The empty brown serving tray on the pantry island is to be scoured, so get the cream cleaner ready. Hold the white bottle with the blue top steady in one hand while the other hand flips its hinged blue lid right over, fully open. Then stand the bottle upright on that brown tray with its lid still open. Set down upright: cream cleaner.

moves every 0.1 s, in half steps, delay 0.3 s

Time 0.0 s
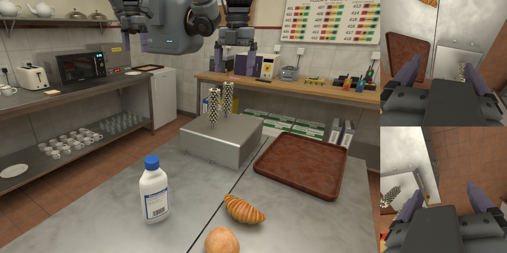C525 R443527497500600500417500555094e390433549 L534536426500600500417500555094e502426487

hold
B502505505
B506517518
B511532534
B515542544
B515544546
B513537539
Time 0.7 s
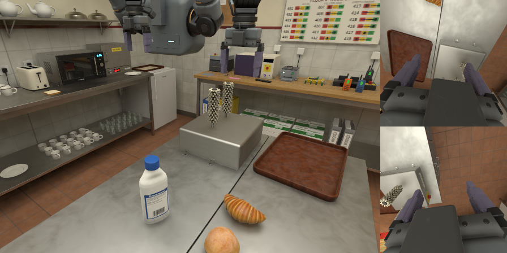C525 R449527492500600500415500552094e392433544 L543537425500600500415500552094e505426485

B508524525
hold
hold
hold
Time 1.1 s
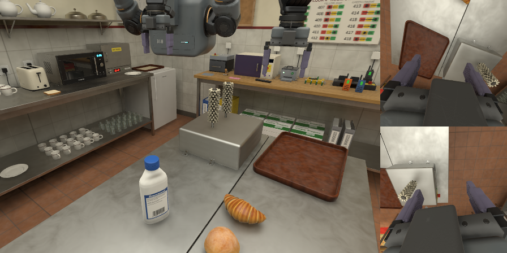C525 R471527474500600500409500541094e409433518 L573536420500600500409500541094e529426474

hold
hold
hold
R497514482494504494460 L479514492495504504476
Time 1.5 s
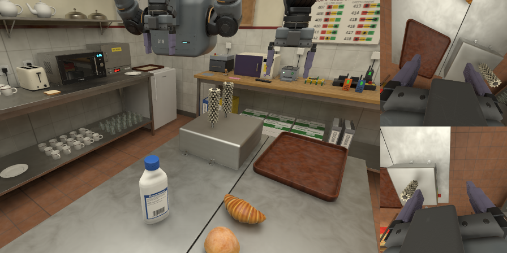C525 R472527474500600500408500540094e411433516 L574536420500600500409500541094e532426474

R495528463489508488460 L457532482489508510500
R491540447484510480460 L436548474484512514500
R491548432478514474500 L422558467479514518500
R488552426476516475500 L414562464478514519500
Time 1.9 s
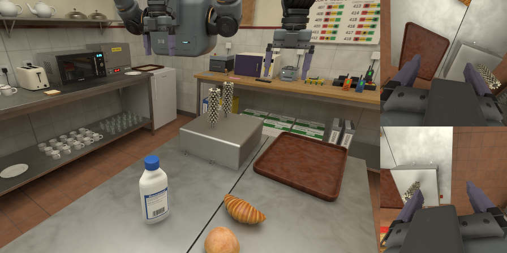C525 R472529472503600497409504542094e410434515 L571539418498600497409499543094e532426473

R490552427476514475500 L416560465478514519500
R490552427477514473500 L416560465477516521500e502534456
R488552426475516472500 L414560464477516521500e490546449
R486552425475516472460 L414560464478516519500e478556446
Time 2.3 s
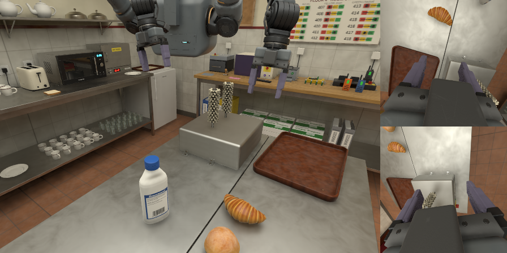C525 R470540457520596481417527549094e399444510 L554552411484597483415495552070e533429468

R485550427476514475460 L416560465478516519500e460570444
R485548427476514475460 L414560467477516521500e446584444
R485548427477516473460 L414560467475514520500e440594450
R485550427477516473467 L414558464477514518500e440602457
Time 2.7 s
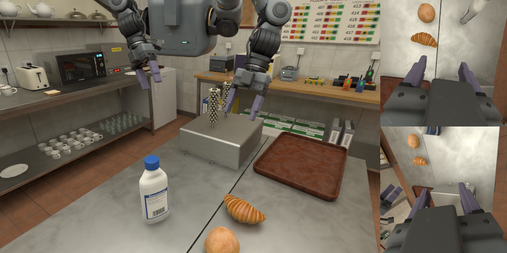C525 R467552441535585462431551551055e387458506 L535565403467590471423492563070e531439457

R486548425475514472500 L414558467478516519500e442608465
R485548427475514472500 L414560467477516521500e446616473
R484548428476516475500e494586491 L414560467477516521500e452618482
R484548428476516475500e515568481 L413558468478516519500e462612490
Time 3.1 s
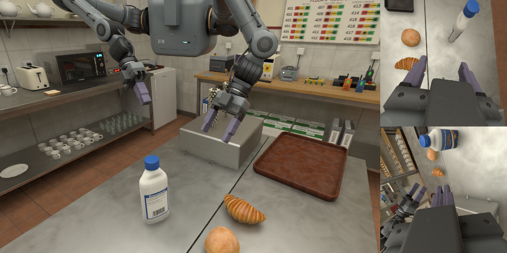C525 R465563424545569444449572547000e380476503 L516578395451578461432494573070e518459446

R485544431476514475500e527560477 L418554469478516519500e474604496
R485534445480512480500e526554481 L436544478481512514500e482584498
R491522461485508486500e519542489 L456530486487508509500e487554501
R497510479491504492500e512524493 L475514491494504506500e493528503
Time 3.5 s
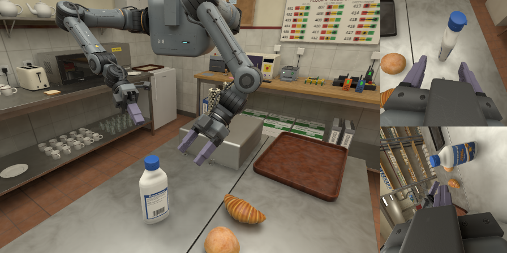C525 R461574408550549428470587538000e379494500 L497591388435562456442497581070e508484442

L493504496
R500500500500500500500
hold
R501500498 L498504499
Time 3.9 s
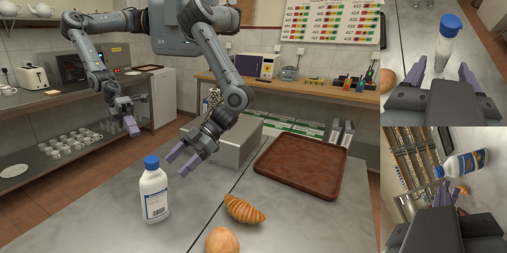C525 R459578402550537422480593531000e383503498 L488597385429554455446500584070e505497442

R505502492 L485520490e492518505
R511508483 L470540481e481540511
R514514474 L454550471
R518516469 L445554467500502500500
R522516466500502500500 L449546468
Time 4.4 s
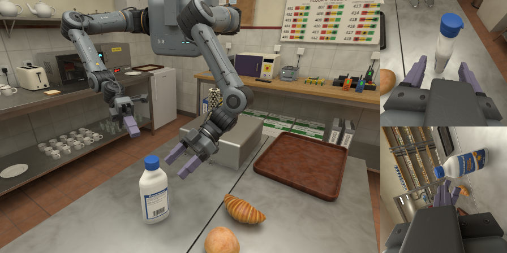C525 R460578401550538422480593532000e384504497 L487599384429555455446500584070e505499442

R520516468 L456536472498498499491
R515514476 L468524480
R509508482 L480514487500500500500
R505504492 L492506495
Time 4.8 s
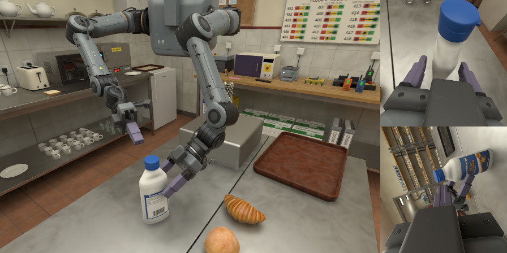C525 R464582394549538422480593532000e390508494 L476610377428554456448499585070e504509443

L498502499
hold
L500500500500500500479
hold
